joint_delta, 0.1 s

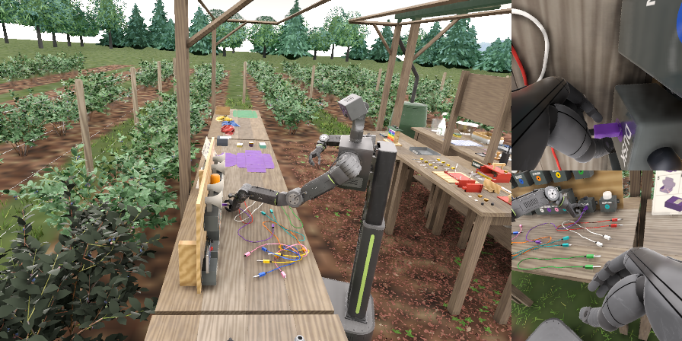R joints 102 118 -111 114 132 -72 -13, 269 -378 1021, -36 67 -65, 93 33 -17, 21, tips 12 23 105, 18 56 105, 3 57 105, -10 57 102, -23 58 92. L joints 43 1 -15 47 25 -53 158, 727 108 846, 86 -44 -25, 22 -10 97, 12, tips 11 -22 104, 13 -57 105, 5 -36 59, -8 -34 51, -18 -32 48. Torso joints 761. Base. Camera 108 1770 1739, 24 -90 -35, -96 -28 5

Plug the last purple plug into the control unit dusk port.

R500500500501500500500501t500500500i500500500m500500500r500500500l500500500 L468520504565505474497499t500500500i500500500m500499503r500500503l500500501 B500500500
